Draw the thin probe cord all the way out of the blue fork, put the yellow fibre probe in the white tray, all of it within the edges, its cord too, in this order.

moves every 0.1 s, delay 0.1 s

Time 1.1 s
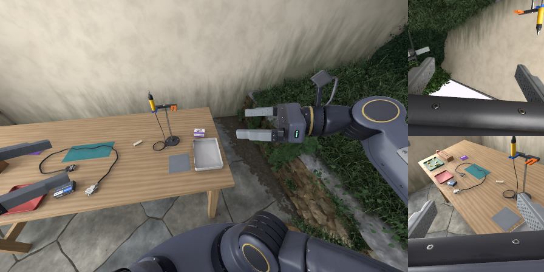C545 R526557319411530534540514591110e598563228 L425557290561530573424495565110e433549183

hold
L499502508
L498505520499500500496
L497509535
L496511547499499500491
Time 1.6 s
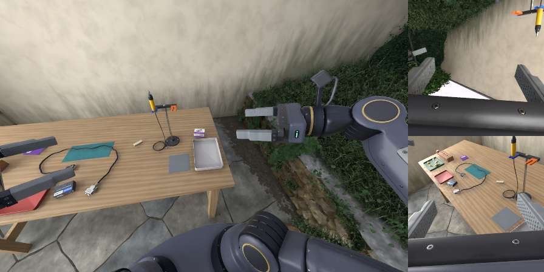C545 R526557319411530534540514591110e598563228 L424559297561531573425495565106e430546189

L496514554499499500500
L496514555499499500493
L496514556499499500500
L496514557499499500492
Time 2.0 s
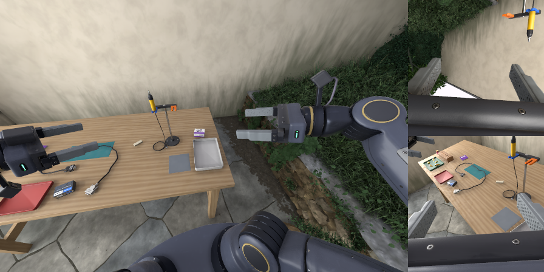C545 R526557319411530535540514591110e598563227 L423564319560533573424496565094e422538207

L496515557499499500500
L496515557499499500492
L496514556499499500500
L497514556499499500492
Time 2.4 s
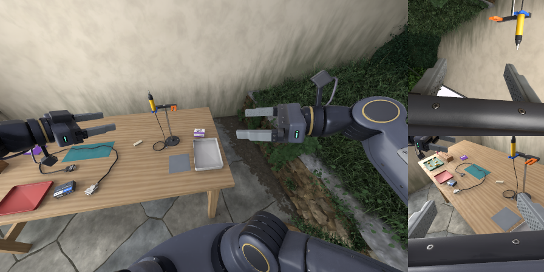C545 R526557319411530535540514591110e598563227 L422571342560534572424498565078e417536230

L498514556
L498515556499499500495
L498515556499498500500
L500515555499498500496
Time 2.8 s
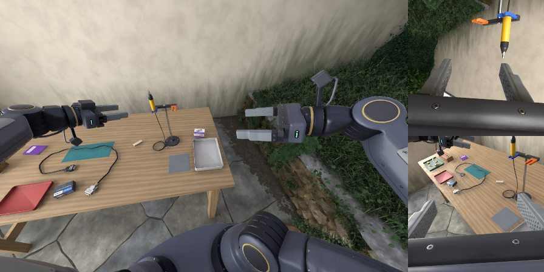C545 R526557319411530535540514591110e598563227 L421577365559536572423499564065e414539252

L502514555
L503514554499499500500
L505514549
L509513540
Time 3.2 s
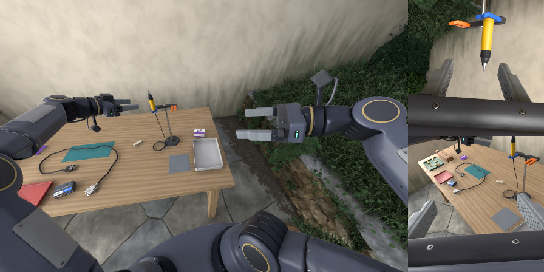C545 R526557319411530535540514591110e598563227 L423584388559537572423500563061e414547273

L508508525500499500500
hold
hold
hold
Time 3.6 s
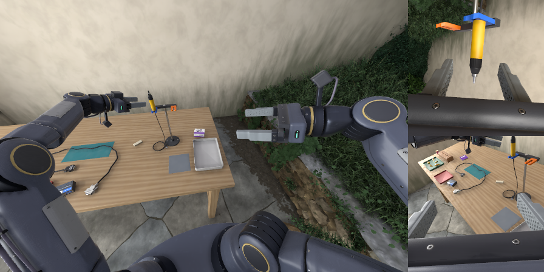C545 R526557319411530534540514591110e598563227 L425586394558538572422500563061e415551279

L499499499
hold
L501500501500500500494
L506504507
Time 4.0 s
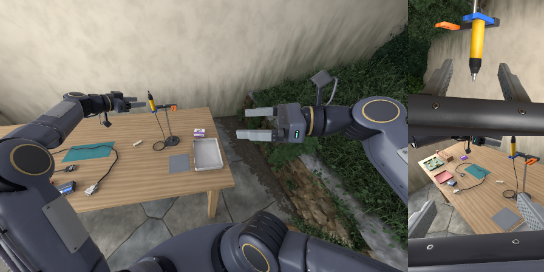C545 R526557319411530534540514591110e598563227 L425586395558538572422500563061e415551279

L512508514500500500487
L516511519
L517512520500500500496
L516510518
